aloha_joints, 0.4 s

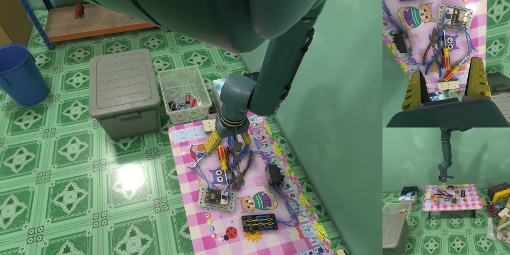R joints 46 -65 -23 96 0 -8 -47, -245 171 420, 0 0 -100, 0 -100 0, 92. Torso joints 95. Base. Camera 102 -19 1049, -57 13 -81, 25 97 -2
[0.811, -1.135, -0.408, 1.676, 0.005, -0.132, -0.816, 1.00, 0.095, 0.000, 0.000, 0.000]

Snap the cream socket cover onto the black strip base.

[0.811, -1.147, -0.408, 1.691, 0.004, -0.136, -0.815, 1.00, 0.055, 0.000, 0.000, 0.000]
